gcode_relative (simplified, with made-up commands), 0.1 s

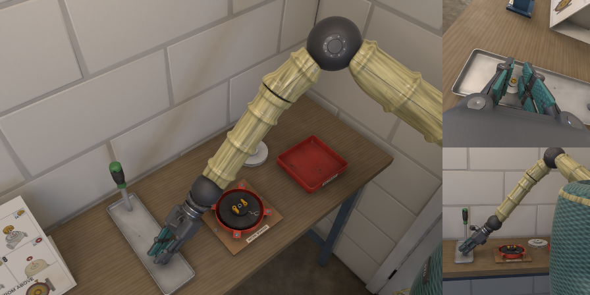R 820 146 42, 32 68 -66, 90 -43 -1, 19. Base. Camera 462 503 1042, 28 -59 -76, -91 -42 0

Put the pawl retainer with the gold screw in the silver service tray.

G91 G1 X0.1 Y0.4 Z0.1 A0.0 B0.0 C0.0 S0.3
